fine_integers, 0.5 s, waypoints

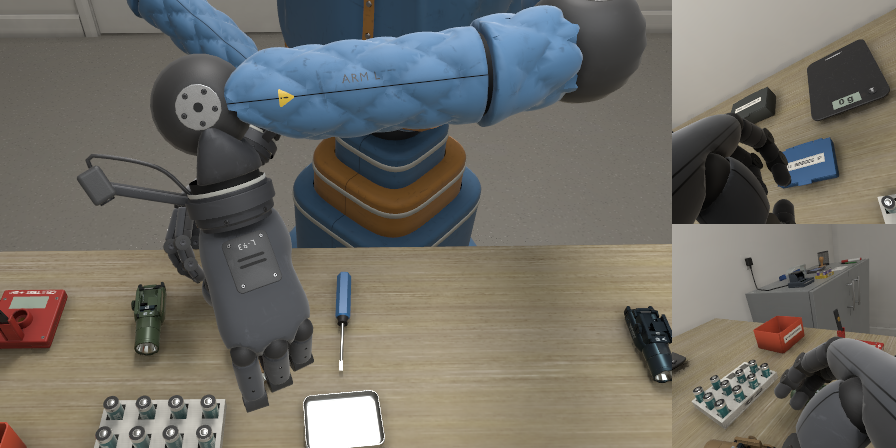R 552 198 838, 37 66 -65, 90 -44 7, 49, tips 17 14 123, 26 79 125, 6 79 124, -13 40 67. L 647 373 931, -2 -3 -100, -36 -93 4, 3, tips 17 -32 108, 25 -60 109, 6 -44 75, -13 -40 67. Camera 799 615 1397, -50 -48 -73, -70 72 0
55185,19819,83845,-21442,-13852,-10365,4896,1709,1390,12317,2650,7925,12460,560,7947,12428,-1309,4006,6670,64682,37307,93068,30557,-5698,-215,306,1686,-3225,10798,2513,-6002,10913,560,-4360,7465,-1313,-4049,6666

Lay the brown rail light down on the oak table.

54632,18592,85499,-21443,-13857,-10370,4873,1714,1399,12319,2657,7905,12459,560,7928,12424,-1328,4004,6680,64640,37337,93016,30561,-5696,-220,317,1667,-3251,10796,2551,-6046,10910,560,-4361,7476,-1317,-4048,6676
